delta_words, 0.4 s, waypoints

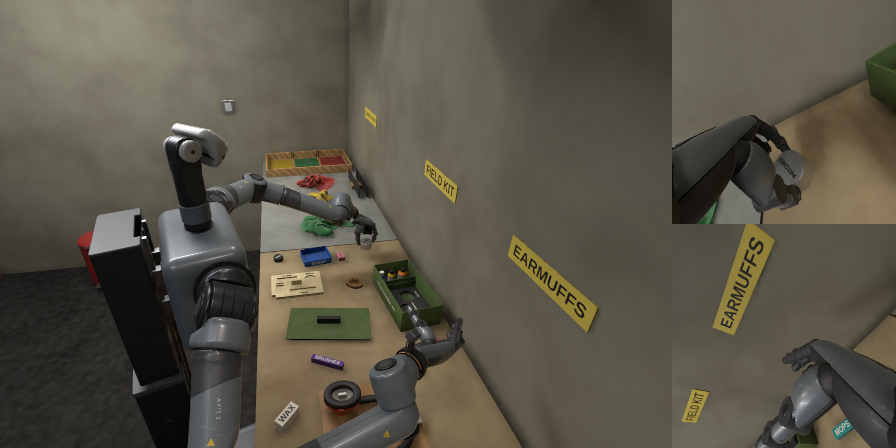R 219 602 643, 10 -4 99, 93 36 -8, 96, tips 17 -13 122, 29 106 123, 6 107 125, -18 107 121. L 119 829 1363, 2 100 0, -89 1 -45, 29, tips 15 -15 123, 26 -76 125, 6 -44 67, -13 -41 58. Base. Camera 1709, -1 48 88, 100 1 0

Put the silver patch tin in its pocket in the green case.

R near 1t500500500i500500500m500500500r500500500 L right 38 up 52 near 82 ccw 13 close 15t503481497i499518496m500500497r500499499 B500500500
